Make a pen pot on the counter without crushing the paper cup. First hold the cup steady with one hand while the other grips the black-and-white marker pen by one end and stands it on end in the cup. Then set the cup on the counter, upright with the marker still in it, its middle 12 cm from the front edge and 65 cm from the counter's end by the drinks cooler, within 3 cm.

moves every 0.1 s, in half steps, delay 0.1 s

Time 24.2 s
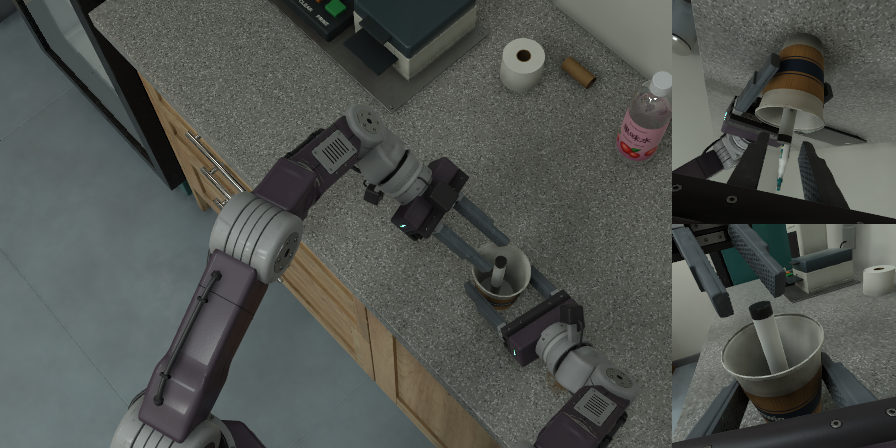C566 R537860389451534580585500552074e537797296 L536835387572550452555500583035e459775368

R491482504 L472394514
R482468512500504500500 L474394514
R467464527500508500500 L476392513
R450466543502512500500 L476394511500500498500
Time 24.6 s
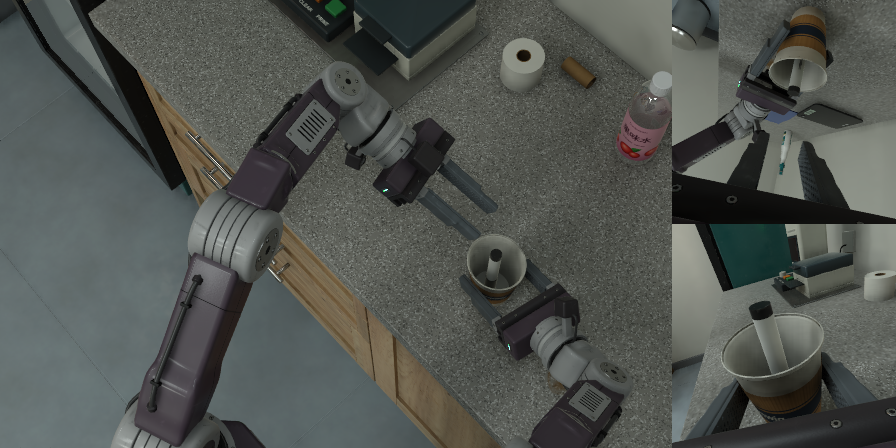C566 R533856392453534581587500550074e533792298 L530810391572551453555500583035e453767366

R436472556502516500500 L478404511
R427480562500518500500 L482418510
R424488565500518500500 L490452502
R424492565500518500500 L498482498
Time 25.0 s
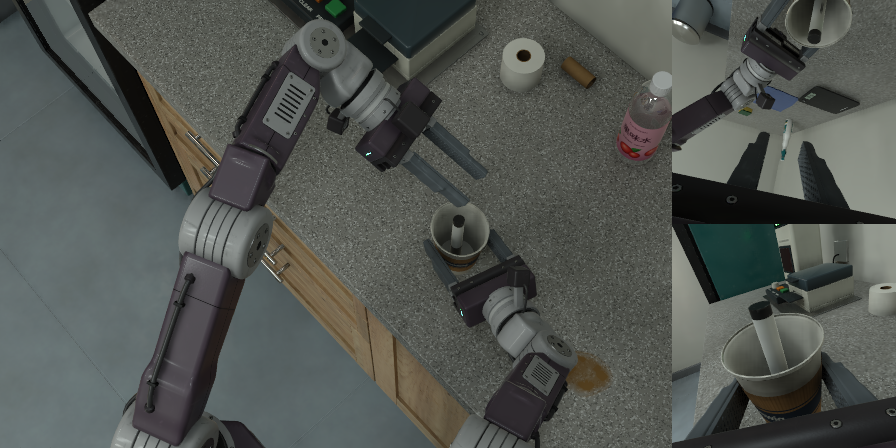C566 R518851405463534586592500539074e521786304 L526794393572551453555500583035e451768367

R426498564500520500500
R426504564502520500500
R425510563502518500500 L501498494
R429514560500518500500
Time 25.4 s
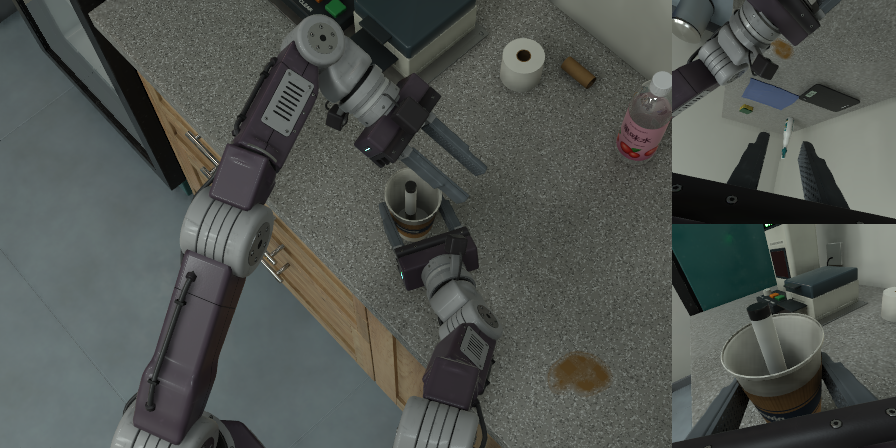C566 R504852418473534590596500528074e511787308 L526794393572550452555500583035e452769368

R441522549500514500500
R453528538502510500500
R472528524
R486524511
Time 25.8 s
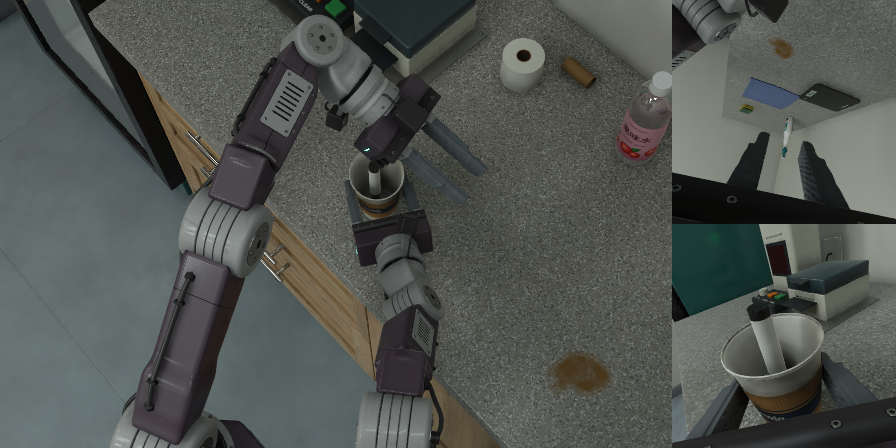C566 R492858429481534592598500520074e498799314 L526794393572550452555500583035e452769367

R495514503
R498504498
hold
hold
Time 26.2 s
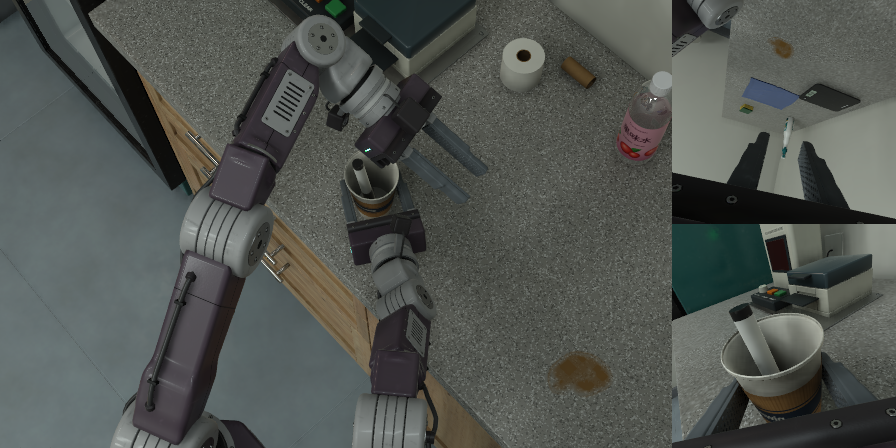C566 R491860430481534592598500520074e498801314 L527794393572550452555500583035e452769367

hold
hold
R503498495
hold
hold
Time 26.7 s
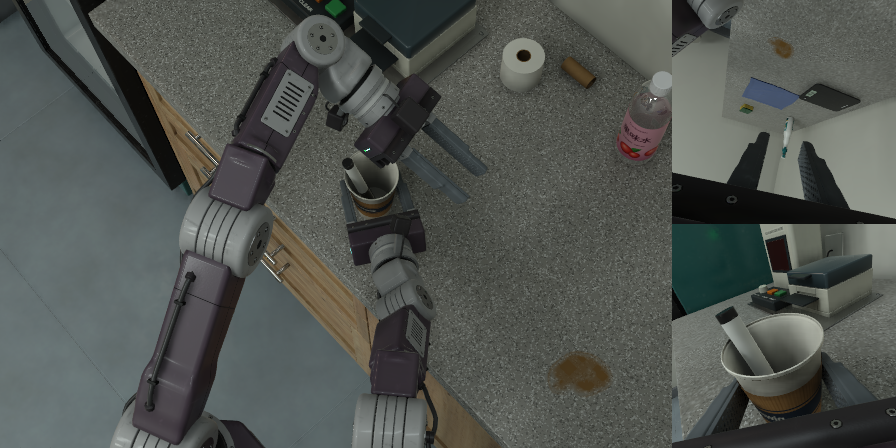C566 R492860430481534592598500520074e498801314 L527794393572550452555500583035e452769367

hold
R499498496500500500532
hold
hold
hold
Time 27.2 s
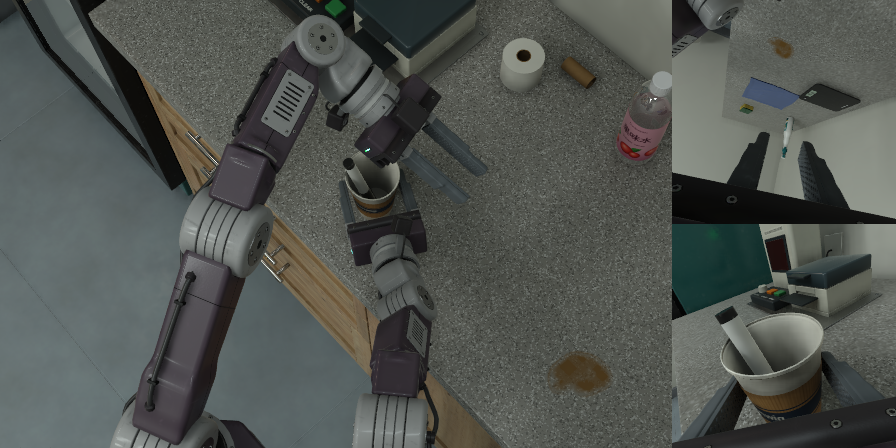C566 R492861430481534592598500520106e498801314 L527794393572550452555500583035e452769367

hold
hold
R503488483
R508474458
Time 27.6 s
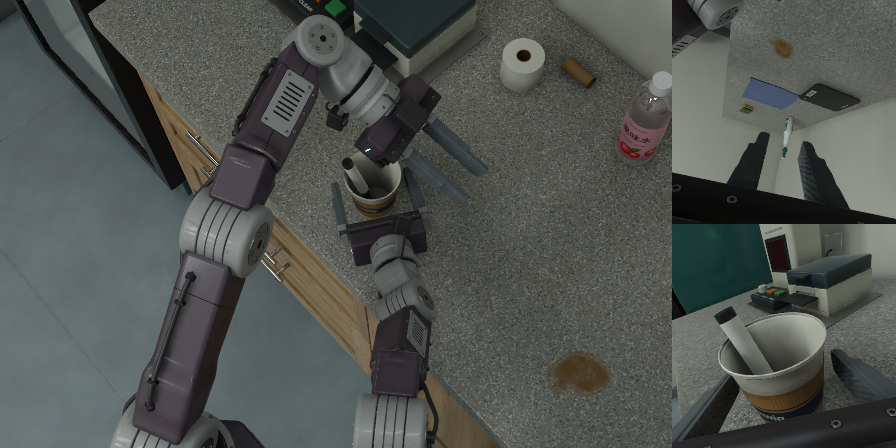C566 R492860429481534592598500520106e498801314 L527794393572550452555500583035e452769367

R513454434
R514438421
R514426421
R513418426
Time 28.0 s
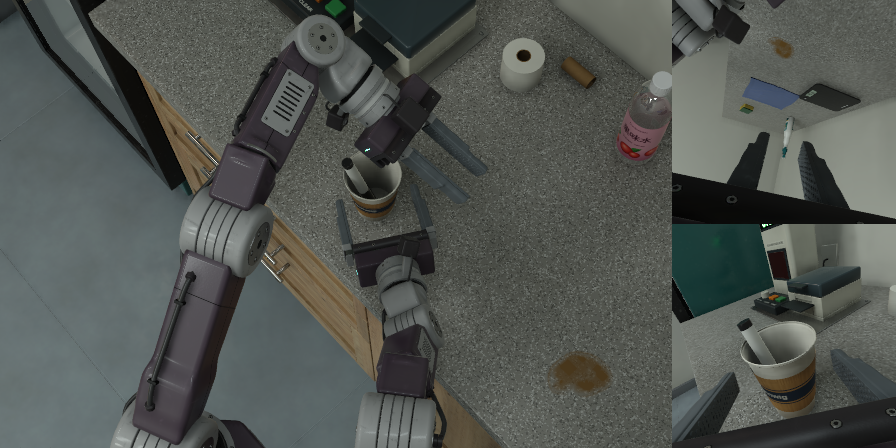C566 R495848414482533592598500519106e500779308 L527794393572550452555500583035e452769367

R511418436
R510426451
R505448466
R501474484
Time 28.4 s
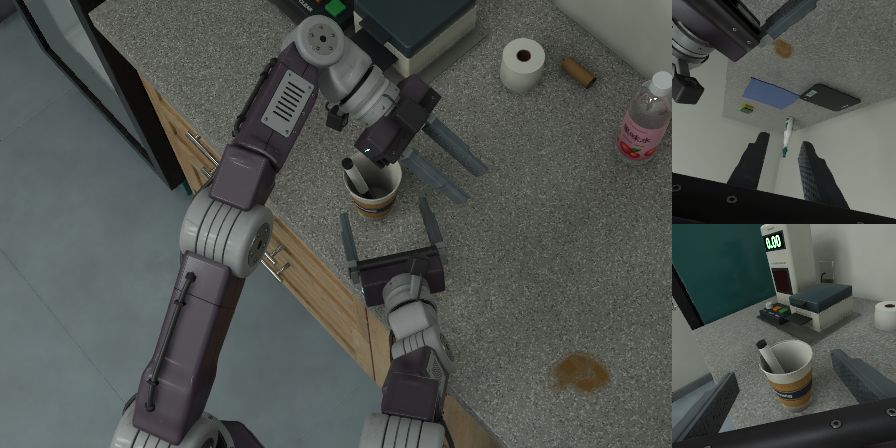C566 R497835404482534592598500519106e501766300 L527794393572550452555500583035e452769368

hold
hold
hold
hold
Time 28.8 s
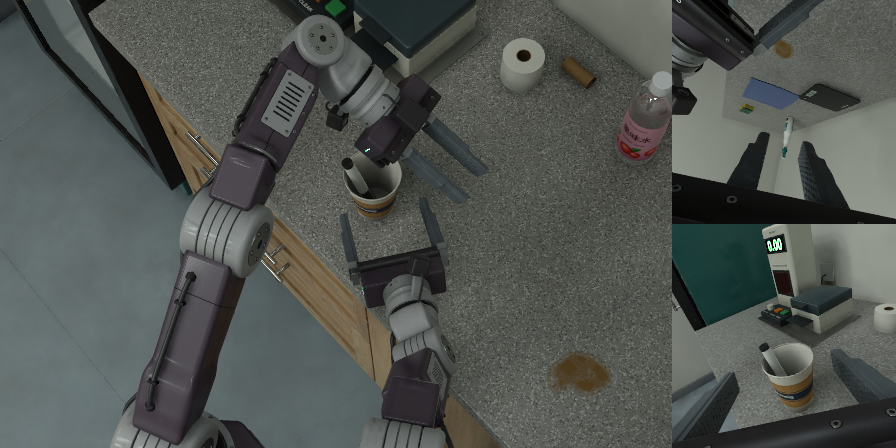C566 R497833403481534592598500520106e501764297 L527794393572550452555500583035e452769368

hold
hold
hold
hold
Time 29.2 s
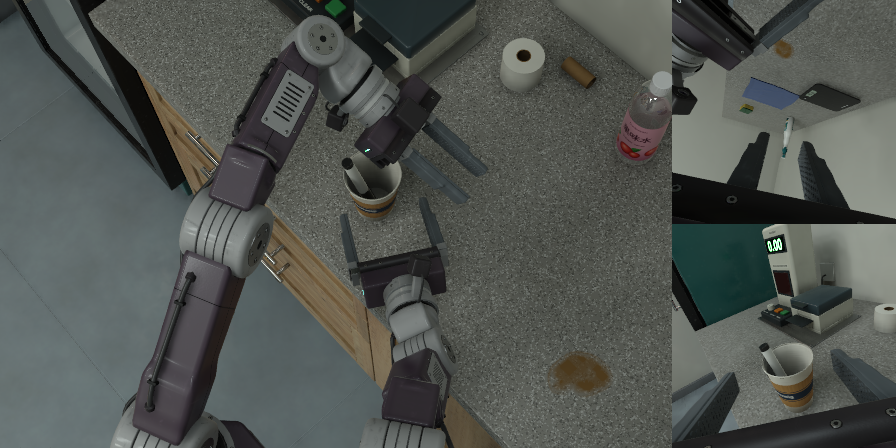C566 R497833403481534592598500520106e501764297 L527794393572550452555500583035e452769368

hold
hold
hold
hold
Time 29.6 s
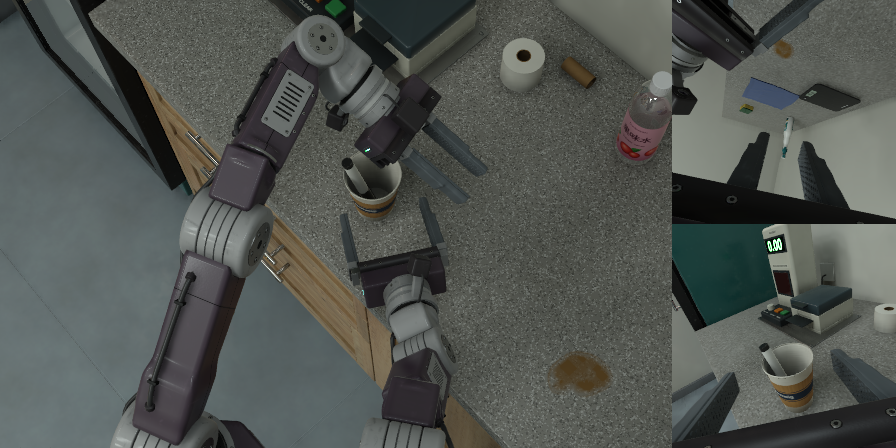C566 R497833403481534592598500520106e501764297 L527794393572550452555500583035e452769368

done
